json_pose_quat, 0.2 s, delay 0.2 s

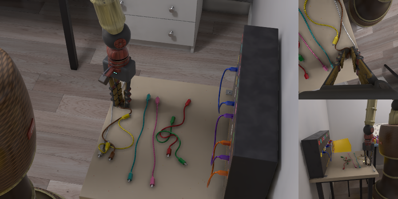R 433 223 780, 1 2 -100, -91 42 0, 22. Camera 603 -798 1878, -5 68 -73, 100 7 -1
{"arm": {"position": [0.433, 0.223, 0.780], "rotation": [0.008, -0.536, 0.844, 0.007], "gripper": 0.022}}

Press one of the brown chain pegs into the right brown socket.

{"arm": {"position": [0.432, 0.221, 0.777], "rotation": [0.010, -0.538, 0.843, 0.005], "gripper": 0.000}}
